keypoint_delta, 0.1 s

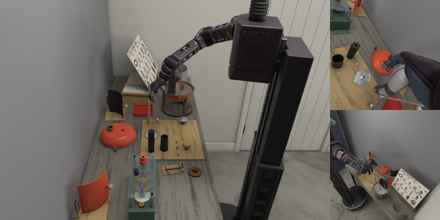R -16 735 1306, 10 99 9, -92 13 -37, 46, tips 13 10 105, 20 68 106, 5 69 105, -8 34 55, -18 33 50. Base. Camera 983, 1 52 85, 100 -3 0

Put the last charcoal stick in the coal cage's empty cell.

R491522451491502509491499486t500499500i500500500m500500500r500500500l500500500 B500500500
